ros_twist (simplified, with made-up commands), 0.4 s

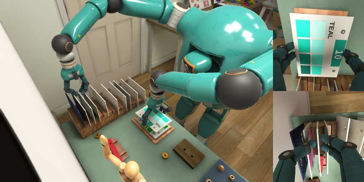R 592 -296 952, 0 0 -100, -100 1 0, 8, tips 0 -13 145, 12 11 146, -12 12 146. L 350 -44 830, 1 -3 -100, 100 1 1, 101, tips 0 62 146, 12 -57 146, -12 -57 147. Base. Camera 728 307 1472, -45 -58 -68, -78 62 -1

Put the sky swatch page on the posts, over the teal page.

right_twist: {linear: {x: -0.001, y: 0.001, z: -0.014}, angular: {x: 0.00, y: 0.01, z: 0.00}}
right_gripper: {position: 0.007}
right_thumb: {thumb_x: 0.000, thumb_y: 0.000, thumb_z: 0.000}
right_index: {index_x: 0.000, index_y: 0.000, index_z: 0.000}
right_middle: {middle_x: 0.000, middle_y: 0.000, middle_z: 0.000}
left_twist: {linear: {x: -0.001, y: 0.000, z: -0.012}, angular: {x: 0.00, y: 0.00, z: 0.00}}
left_gripper: {position: 0.086}
left_thumb: {thumb_x: 0.000, thumb_y: 0.000, thumb_z: 0.000}
left_index: {index_x: 0.000, index_y: 0.000, index_z: 0.000}
left_middle: {middle_x: 0.000, middle_y: 0.000, middle_z: 0.000}
cmd_vel: {linear: {x: 0.000, y: 0.000}, angular: {z: 0.000}}
